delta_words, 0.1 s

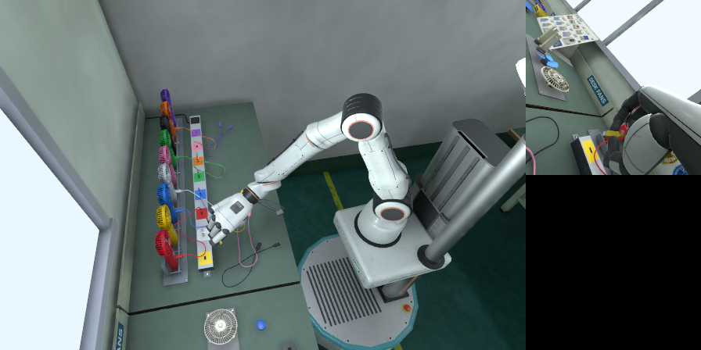R -175 1018 535, -52 83 -21, -49 -50 -71, 0, tips 23 52 154, 27 80 156, 9 64 89, -14 61 79, -31 59 72. Base. Camera 1137, -1 77 64, 100 1 0

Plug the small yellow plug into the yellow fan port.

R left 1 up 11 away 3 tipnear 4 cw 8t503514494i501488493m500500500r500500500l500500500 B500500500
